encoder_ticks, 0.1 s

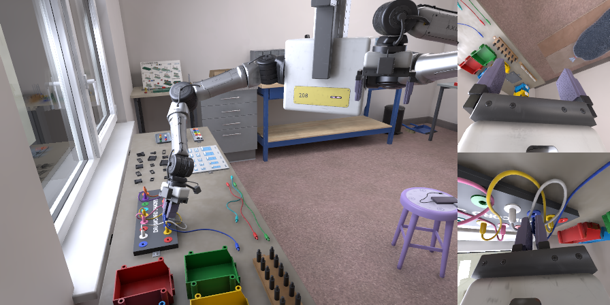R joints 71 52 -110 85 49 -39 66, 580 -384 57, 45 -6 -89, 12 99 -1, 10. L joints 107 51 -83 117 109 -103 69, 430 221 482, 0 0 -100, 0 100 0, 94. Torso joints 355. Base. Camera 1225 250 634, -80 -47 -37, -49 87 -4
2858,2643,801,3016,2607,1599,2797,10,3263,2625,1107,3377,3288,877,2833,94,355,0,0,2048

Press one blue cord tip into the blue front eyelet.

2847,2638,802,3004,2600,1607,2800,0,3263,2625,1107,3377,3289,877,2833,94,355,0,0,2048
